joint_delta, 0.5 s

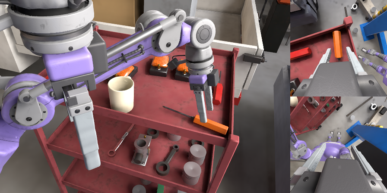R joints -23 -1 36 -2 85 23, 278 -68 268, 0 0 -100, 0 -100 0, 80. L joints -6 39 64 14 74 -54, 640 50 59, 17 -26 -95, -84 -54 0, 48. Torso joints 321. Camera 259 -282 501, 36 68 -64, 89 -45 3

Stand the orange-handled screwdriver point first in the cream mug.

L497496538498498509500
